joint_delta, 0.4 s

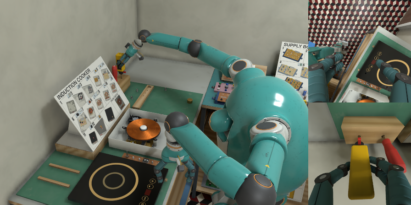R joints 75 74 -49 47 -97 57 91, 670 -608 184, 62 -12 -78, 20 98 0, 35, tips 0 -26 145, 12 27 146, -12 26 147. L joints 87 94 -58 129 -71 92 68, 341 292 198, -1 0 -100, 98 18 -1, 78, tips 0 48 146, 12 -47 147, -12 -47 147. Torso joints 468. Base. Camera 366 1004 976, 5 -83 -55, -100 -7 1

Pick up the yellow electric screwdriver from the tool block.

R622502497441480602466485t500537481i500468487m500469487 L499500499500499499500501t500500500i500500500m500499500
